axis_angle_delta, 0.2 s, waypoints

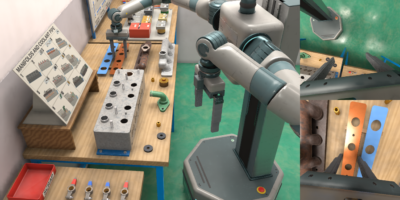R 567 -565 32, 0 0 -100, 96 -29 0, 64. L 354 400 290, 0 0 -100, -7 100 0, 128. Base. Camera 660 1167 970, -12 -79 -60, -98 18 -4

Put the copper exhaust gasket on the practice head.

right position: 0.0 0.0 -0.6; rotation: 0.47 -0.88 0.03 0.2
left position: 0.0 0.0 0.0
base: 0.0 0.0 0.0
